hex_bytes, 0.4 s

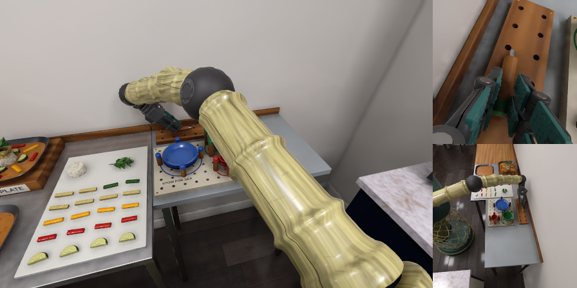R -188 520 772, 62 76 19, 29 0 -96, 19. Base. Head -4 39. Camera 552, 0 63 78, 100 0 0

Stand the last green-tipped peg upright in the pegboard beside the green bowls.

91780B6C8800800800FFF800800800800800
